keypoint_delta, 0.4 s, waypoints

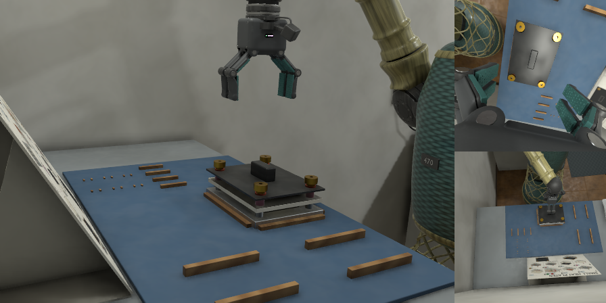R 65 125 927, 0 100 0, -91 0 -42, 112. Base. Camera 342, 1 24 97, 100 -3 0

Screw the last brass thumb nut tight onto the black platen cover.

R482487512496501508503501494
